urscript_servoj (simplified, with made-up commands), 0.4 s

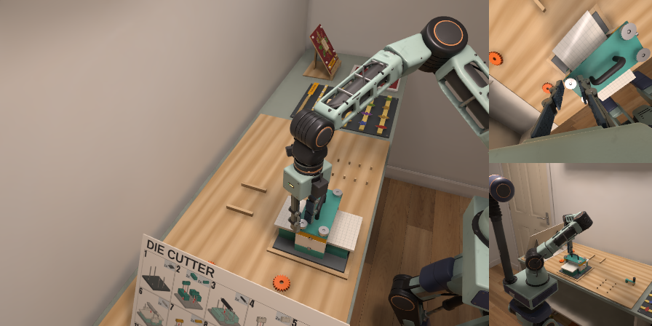R joints 39 57 80 108 -60 72 -90, 475 118 969, 0 0 -100, -48 -88 0, 34. Torso joints 375. Base. Camera 338 681 1657, 35 -67 -65, -90 -43 -4
servoj([0.6831, 1.0033, 1.4035, 1.8901, -1.0555, 1.2633, -1.5665])
rq_move(192)
set_torso([0.375])
set_base([0.000, 0.000, 0.0000])

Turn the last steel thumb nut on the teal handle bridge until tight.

servoj([0.6943, 1.0812, 1.4688, 1.8888, -1.1226, 1.3365, -2.0831])
